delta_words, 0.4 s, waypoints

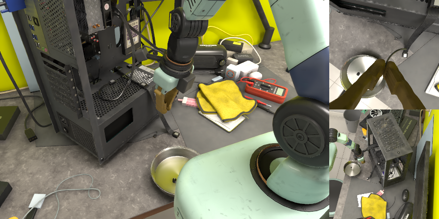R 11 388 465, -17 98 12, 64 2 77, 0. Camera 564, 2 65 76, 100 -3 0

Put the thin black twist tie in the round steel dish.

R right 56 down 66 near 83 tipnear 16 cw 12 tipright 17
